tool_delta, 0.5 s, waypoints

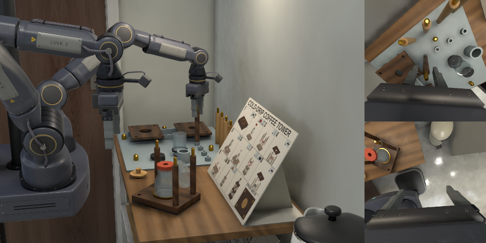R -178 418 1286, 0 100 0, -1 0 -100, 110. L 56 568 2042, -1 100 0, -48 -1 -88, 39. Base. Camera 712, 0 28 96, 100 1 0

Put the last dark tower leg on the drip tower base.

R500500500 L500500520500500500500
